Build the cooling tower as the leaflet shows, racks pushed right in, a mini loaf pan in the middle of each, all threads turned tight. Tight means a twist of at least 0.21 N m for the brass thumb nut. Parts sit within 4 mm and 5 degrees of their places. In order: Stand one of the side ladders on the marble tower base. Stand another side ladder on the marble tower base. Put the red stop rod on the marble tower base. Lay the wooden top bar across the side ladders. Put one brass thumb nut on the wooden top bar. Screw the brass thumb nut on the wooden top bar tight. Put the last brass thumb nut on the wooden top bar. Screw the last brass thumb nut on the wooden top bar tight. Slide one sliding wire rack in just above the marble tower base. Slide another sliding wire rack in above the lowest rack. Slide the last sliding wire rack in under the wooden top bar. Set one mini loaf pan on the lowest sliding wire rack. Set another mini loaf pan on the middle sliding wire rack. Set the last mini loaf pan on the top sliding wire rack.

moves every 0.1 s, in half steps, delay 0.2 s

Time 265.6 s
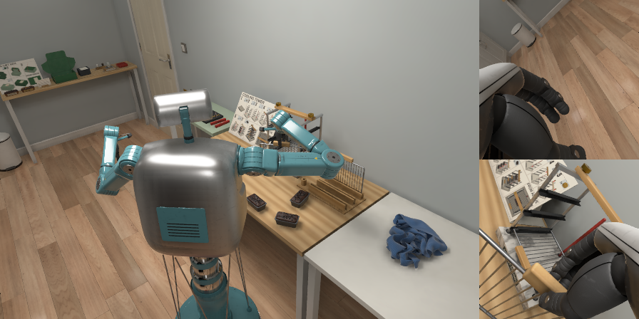C532 R533701608500599514520486597008t516534624i521558625m504557625e573684527 L311727642500600500568500427040t516481625i523426625m506426625e331716562

R459514554541470501500
R449514556545476500500
R443512557547486502500
R440504552543504500500
R443490545536522499500t499518493i500489496
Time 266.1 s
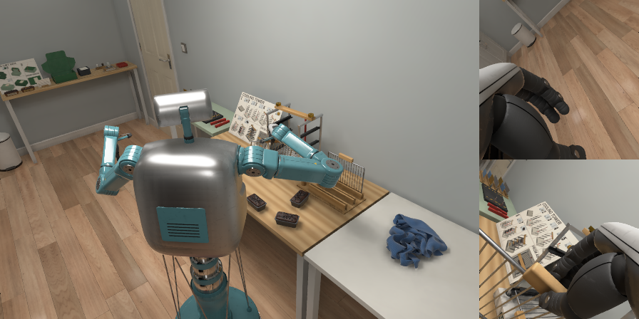C532 R523705624492587548497451587008t516534624i521558625m504557625e572691523 L311727642500600500568500427040t516481625i523426625m506426625e331716562

R451478533529536501500
R462470523520544500500
R472468515514550499500
R480468512510552498500
R488470510506552497500
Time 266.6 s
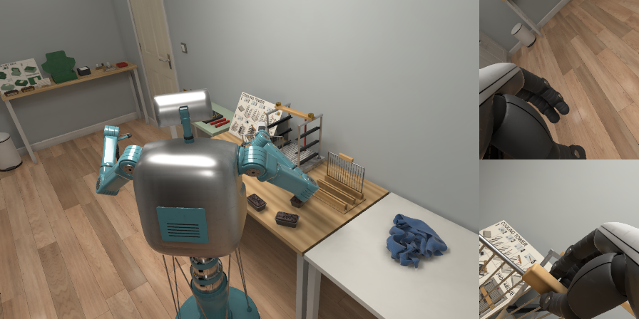C532 R511700635508572569517431570008t515534624i522558625m504557625e552719538 L311727642500600500568500427040t516481625i523426625m506426625e331716562

R494474509501552496500
R500480510499552492500
R504486513496548489500
R509492515494542487500e437490544
R508496513494534489500
